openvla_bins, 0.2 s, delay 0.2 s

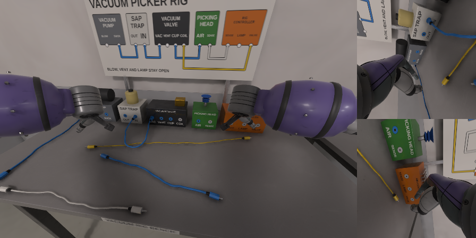R 285 17 510, 69 57 44, -7 -55 83, 9, tips 15 30 124, 15 64 125, 6 43 74, -10 40 66. L -364 29 488, -70 62 36, 6 55 -83, 9, tips 15 -30 124, 15 -64 126, 6 -44 74, -10 -40 66. Base. Head 0 31. Camera 377, 0 -86 -51

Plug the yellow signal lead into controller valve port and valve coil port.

128 128 128 128 128 128 23 128 128 128 128 128 128 128 128 128 128 128 128 128 128 128 128 128 128 23 128 128 128 128 128 128 128 128 128 128 128 128 128 121 129 128 128
